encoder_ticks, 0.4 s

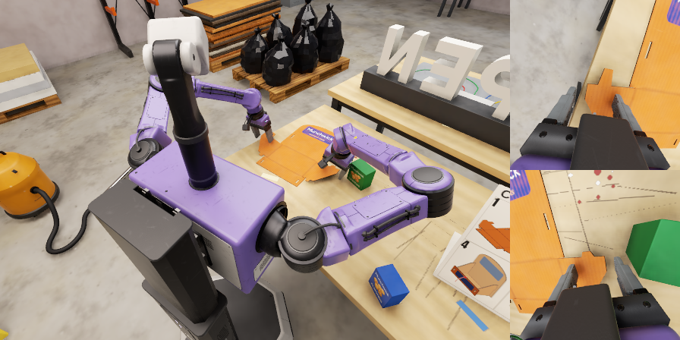R joints 105 41 64 100 75 70 -135, 548 -136 27, 19 15 -97, -10 -98 -18, 69. L joints 112 42 52 91 -55 -65 52, 583 211 23, 17 -15 -98, -10 -99 13, 69. Torso joints 637. Base. Camera -208 -353 790, 55 44 -71, 58 -81 -5
3247,2513,2778,3188,2903,2839,512,69,3328,2523,2637,3084,1425,1313,2645,69,637,0,0,2048

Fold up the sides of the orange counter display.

3251,2524,2796,3227,2871,2798,594,69,3326,2555,2664,3111,1424,1368,2616,69,637,0,0,2048
